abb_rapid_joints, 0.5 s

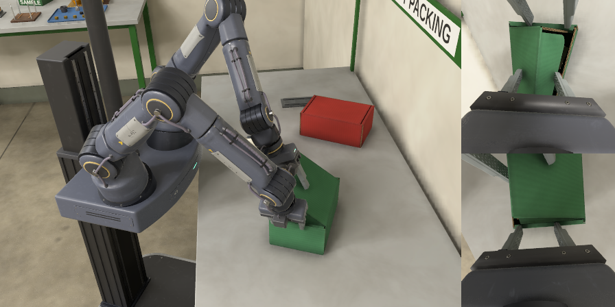R joints -3 46 -9 90 20 46 -108, 519 -124 104, 0 47 -88, 100 0 0, 66. L joints -31 48 1 101 -63 35 -8, 508 -21 141, 44 0 -90, -90 0 -44, 67. Torso joints 550. Base. Camera 748 -1066 986, -31 77 -56, 94 33 -6
T_ROB_R: MoveAbsJ [-3.3,46.4,-9.4,90.1,20.5,46.0,-107.7], vmax, fine, tool0;
T_ROB_R: g_MoveTo 65.9;
T_ROB_L: MoveAbsJ [-31.4,47.7,1.4,100.6,-62.9,34.8,-8.4], vmax, fine, tool0;
T_ROB_L: g_MoveTo 66.6;
Set_torso [550.2];
Set_base [0.0,0.0,0.0];

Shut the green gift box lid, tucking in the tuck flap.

T_ROB_R: MoveAbsJ [-3.6,47.3,-9.8,90.2,20.1,45.0,-107.5], vmax, fine, tool0;
T_ROB_R: g_MoveTo 66.0;
T_ROB_L: MoveAbsJ [-34.3,48.5,-1.9,102.9,-67.5,31.8,-1.9], vmax, fine, tool0;
T_ROB_L: g_MoveTo 65.4;
Set_torso [549.2];
Set_base [0.2,-0.1,0.0];
